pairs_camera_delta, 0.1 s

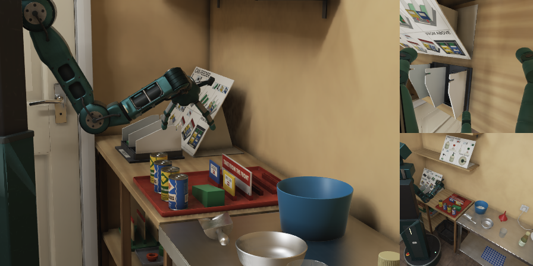R -31 -54 2205, 13 67 73, -14 74 -66, 148, tips 0 -92 148, 80 46 148, -80 46 148. Base. Camera 587, 1 -98 -22

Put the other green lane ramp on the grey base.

position x=+34 y=+19 z=-51 rotation rx=-2.1 ry=+8.7 rz=-0.2 thumb thumb_x=+0 thumb_y=+0 thumb_z=+0 index index_x=+0 index_y=+0 index_z=+0 middle middle_x=+0 middle_y=+0 middle_z=+0 | base forward=+0 left=+0 turn_left=+0.0
